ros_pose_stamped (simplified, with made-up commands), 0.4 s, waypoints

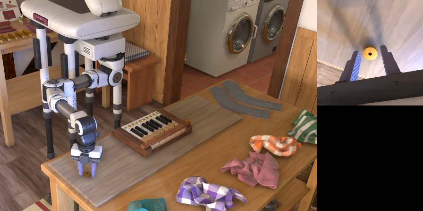R 637 -438 34, 0 0 -100, 76 65 0, 40. Base. Camera 1625 -1131 1043, -58 64 -50, 71 70 7
pose: {position: {x: 0.6368, y: -0.4377, z: 0.0338}, orientation: {x: -0.419, y: -0.908, z: 0.001, w: 0.002}}
gripper: {position: 0.0396}
base: {forward: 0.0000, left: 0.0000, turn_left: 0.000}

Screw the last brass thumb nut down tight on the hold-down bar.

pose: {position: {x: 0.6368, y: -0.4377, z: 0.0288}, orientation: {x: -0.420, y: -0.908, z: 0.001, w: 0.002}}
gripper: {position: 0.0206}
base: {forward: 0.0000, left: 0.0001, turn_left: 0.000}
